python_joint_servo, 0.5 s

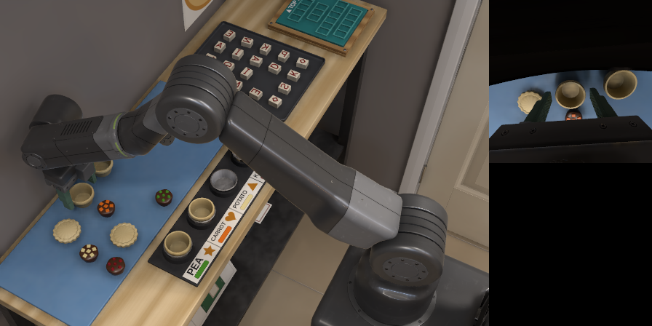R joints -14 62 55 0 63 14, 716 92 44, 1 0 -100, 0 -100 0, 66. Torso joints 508. Base. Camera 13 663 1226, 29 -54 -79, -88 -48 0
arm.servo_j([-0.238, 1.080, 0.954, -0.002, 1.100, 0.242])
arm.gripper.move(0.066)
torso.move(0.508)
base.move(0.000, 0.000, 0.000)

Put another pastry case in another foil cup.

arm.servo_j([-0.237, 1.085, 0.953, -0.002, 1.096, 0.242])
arm.gripper.move(0.045)
